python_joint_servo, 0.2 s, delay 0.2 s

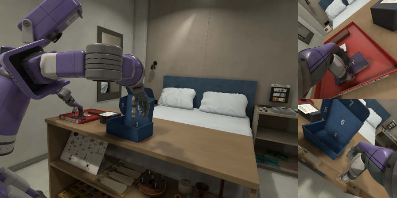R joints 145 82 -123 122 79 -55 23, 452 -295 982, -8 -3 -100, 94 34 -8, 68, tips 15 5 125, 21 88 125, 4 88 125, -12 89 122. L joints 113 82 -122 118 26 -48 88, 437 375 819, 0 0 -100, -95 -32 0, 53, tips 16 -11 124, 21 -79 125, 4 -79 125, -12 -78 122. Torso joints 427. Base. Camera -109 -898 1192, 72 68 -15, 69 -72 6
right.servo_j([2.539, 1.427, -2.139, 2.131, 1.383, -0.952, 0.409])
right.gripper.move(0.068)
right.move_thumb(0.015, 0.005, 0.125)
right.move_index(0.021, 0.088, 0.125)
right.move_middle(0.004, 0.088, 0.125)
right.move_ring(-0.012, 0.089, 0.122)
left.servo_j([1.966, 1.423, -2.133, 2.059, 0.461, -0.846, 1.534])
left.gripper.move(0.053)
left.move_thumb(0.016, -0.011, 0.124)
left.move_index(0.021, -0.079, 0.125)
left.move_middle(0.004, -0.079, 0.125)
left.move_ring(-0.012, -0.078, 0.122)
torso.move(0.427)
base.move(0.000, 0.000, 0.000)

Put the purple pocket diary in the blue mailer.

right.move_ring(-0.012, 0.089, 0.121)
left.servo_j([2.013, 1.451, -2.092, 2.104, 0.554, -0.898, 1.446])
left.gripper.move(0.038)
left.move_thumb(0.016, -0.029, 0.122)
left.move_index(0.020, -0.067, 0.124)
left.move_middle(0.004, -0.072, 0.124)
left.move_ring(-0.012, -0.075, 0.121)
